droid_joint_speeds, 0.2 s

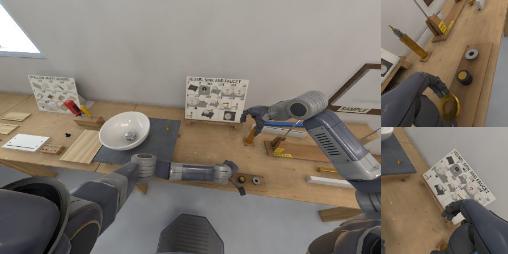R joints 57 70 -70 102 67 -76 8, 518 -209 1103, 0 0 -100, 88 48 0, 70, tips 15 4 125, 23 89 126, 6 89 125, -10 40 66, -21 39 60. L joints -5 42 -88 71 12 -50 54, 394 -172 819, 1 -1 -100, -75 66 -1, 49, tips 15 -11 124, 24 -75 125, 6 -75 125, -10 -42 56, -22 -42 51. Torso joints 682. Base. Camera 111 8 1539, 65 8 -76, 13 -99 0

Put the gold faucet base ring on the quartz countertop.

[0.00, 0.00, 0.00, 0.00, 0.00, 0.00, 0.00, 0.27, 0.000, 0.000, 0.000, 0.000, 0.000, 0.000, 0.000, 0.000, 0.000, 0.000, 0.000, 0.000, 0.000, 0.000, 0.000, 0.01, 0.01, 0.01, 0.04, 0.01, -0.03, -0.01, 0.65, 0.000, 0.000, 0.000, 0.000, 0.000, 0.000, 0.000, 0.000, 0.000, 0.000, 0.000, 0.000, 0.000, 0.000, 0.000, 0.000, 0.000, 0.000, 0.00]
